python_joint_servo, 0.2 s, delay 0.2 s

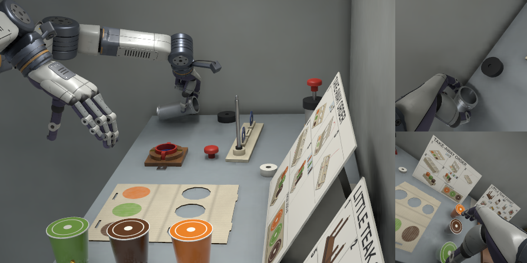R joints 110 12 -87 113 -106 95 -80, 448 59 250, 0 0 -100, 100 0 0, 96, tips 15 -12 123, 21 106 124, 4 106 125, -13 107 122, -28 104 102. L joints 84 80 -98 55 57 -74 68, 396 815 58, -24 2 -97, -5 -100 0, 42, tips 15 -16 124, 24 -73 125, 7 -74 125, -10 -40 61, -21 -39 55. Torso joints 680. Base. Camera 942 -838 614, -28 89 -35, 96 28 -7
right.servo_j([1.922, 0.204, -1.525, 1.964, -1.842, 1.665, -1.401])
right.gripper.move(0.096)
right.move_thumb(0.015, -0.012, 0.123)
right.move_index(0.021, 0.106, 0.124)
right.move_middle(0.004, 0.106, 0.125)
right.move_ring(-0.013, 0.107, 0.122)
right.move_little(-0.028, 0.104, 0.102)
left.servo_j([1.461, 1.395, -1.718, 0.969, 0.992, -1.288, 1.186])
left.gripper.move(0.042)
left.move_thumb(0.015, -0.016, 0.124)
left.move_index(0.024, -0.073, 0.125)
left.move_middle(0.007, -0.074, 0.125)
left.move_ring(-0.010, -0.040, 0.061)
left.move_little(-0.021, -0.039, 0.055)
torso.move(0.680)
base.move(0.000, 0.000, 0.000)

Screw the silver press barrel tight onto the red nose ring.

right.servo_j([1.923, 0.204, -1.526, 1.965, -1.843, 1.666, -1.400])
left.servo_j([1.513, 1.658, -1.636, 1.443, 0.960, -1.240, 1.391])
left.gripper.move(0.027)
left.move_thumb(0.016, -0.033, 0.121)
left.move_index(0.023, -0.064, 0.123)
left.move_middle(0.006, -0.064, 0.122)
left.move_ring(-0.010, -0.040, 0.058)
left.move_little(-0.021, -0.040, 0.052)
